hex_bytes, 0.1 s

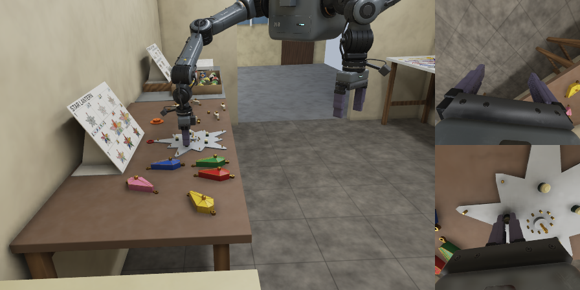R -154 518 1267, 0 100 0, -2 0 100, 13. L 399 301 953, 0 100 0, -81 0 -59, 94. Base. Camera 545, -1 39 92, 100 4 0

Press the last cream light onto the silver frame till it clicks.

801800824800800800FF9800800800800800800000800800800
